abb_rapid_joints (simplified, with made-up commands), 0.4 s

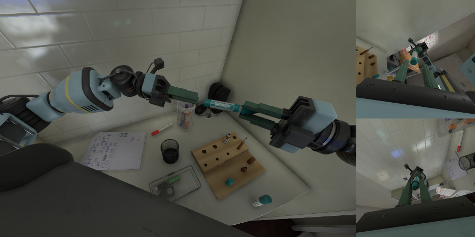R joints 100 63 -75 131 -49 12 -131, 433 -65 369, 25 97 -6, -11 -3 -99, 20. L joints 91 57 -63 119 -28 36 161, 434 69 373, -2 -100 -3, -65 -1 76, 36. Torso joints 416. Base. Head 19 48. Camera 183 26 571, 63 22 -74, 32 -95 0
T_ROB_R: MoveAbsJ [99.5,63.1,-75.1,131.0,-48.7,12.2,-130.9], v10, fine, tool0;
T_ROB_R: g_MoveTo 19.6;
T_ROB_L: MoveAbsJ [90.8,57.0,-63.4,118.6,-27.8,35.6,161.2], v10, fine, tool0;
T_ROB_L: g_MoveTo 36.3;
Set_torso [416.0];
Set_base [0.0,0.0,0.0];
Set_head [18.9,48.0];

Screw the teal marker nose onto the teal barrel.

T_ROB_R: MoveAbsJ [97.6,63.0,-73.3,131.7,-47.5,11.0,-131.7], v20, fine, tool0;
T_ROB_R: g_MoveTo 0.0;
T_ROB_L: MoveAbsJ [89.8,56.5,-62.9,118.7,-27.0,34.5,160.6], v10, fine, tool0;
Set_base [0.0,-0.1,0.0];
Set_head [18.8,47.9];
